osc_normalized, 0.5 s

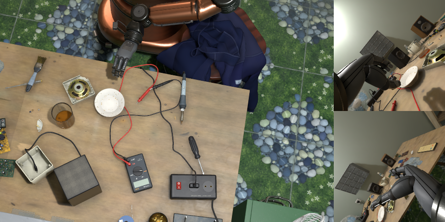R 423 -388 288, 71 69 14, 70 -66 -29, 81, tips 13 -10 103, 18 89 104, 3 90 105, -11 90 102. L 615 -16 94, 70 -12 -71, -70 13 -70, 37, tips 11 -12 105, 18 -62 105, 3 -61 105, -10 -61 102. Camera 1259 172 1775, -30 1 -95, -18 98 6

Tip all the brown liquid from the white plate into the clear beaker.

[0.000, 0.000, 0.000, 0.000, 0.000, 0.000, -1.00, 0.000, 0.000, 0.000, 0.000, 0.000, 0.000, 0.000, 0.000, 0.000, 0.000, 0.000, 0.000, -0.162, 0.035, 0.270, -0.013, 0.049, 0.001, 0.22, 0.000, 0.000, 0.000, 0.000, 0.000, 0.000, 0.000, 0.000, 0.000, 0.000, 0.000, 0.000]
